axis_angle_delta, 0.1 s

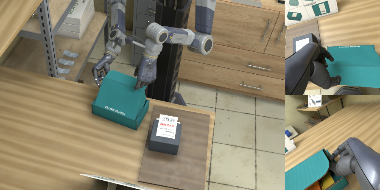R 523 -51 950, 58 58 -57, 72 -69 3, 0, tips 15 42 124, 15 64 125, 6 45 65, -10 42 58, -21 40 53. L 511 95 1042, -16 -40 -90, -83 -44 34, 28, tips 15 -17 124, 15 -76 125, 6 -43 74, -10 -40 66, -21 -39 59. Base. Camera 1517 553 2174, -62 -26 -74, -45 89 6

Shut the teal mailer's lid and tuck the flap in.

right position: 0.0 0.0 -0.1; rotation: 0.15 0.00 0.99 0.3; gripper: 0.0; thumb: -0.3 0.4 -0.1; index: 0.1 -0.6 -0.2; middle: 0.0 0.0 0.0; ring: 0.0 0.0 -0.1; little: 0.0 0.1 0.0
left position: 0.3 -2.0 -0.1; rotation: -0.15 -0.28 -0.95 16.6; gripper: 2.8; thumb: 0.0 0.0 0.0; index: 0.0 0.0 0.0; middle: 0.0 0.0 0.0; little: 0.0 0.0 0.0
base: 0.0 0.0 0.0
